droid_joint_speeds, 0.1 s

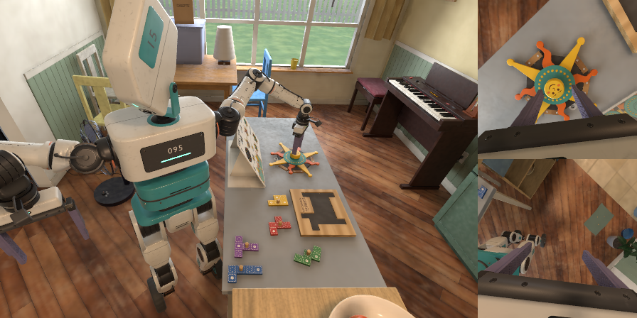R joints 40 114 -12 134 124 -98 35, 239 -370 320, 0 0 -100, 0 -100 0, 128. L joints 72 133 -106 82 107 -63 -27, -5 719 90, 0 1 -100, 50 -87 0, 70. Torso joints 398. Base. Camera 791 -174 917, -66 42 -62, 52 86 3

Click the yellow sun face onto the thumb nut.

[-0.01, 0.00, 0.02, 0.00, 0.00, 0.00, 0.01, 0.00, -0.44, 0.37, 0.67, 0.97, -0.03, -0.19, 0.69, 0.45, 0.000, 0.000, 0.000, 0.00]
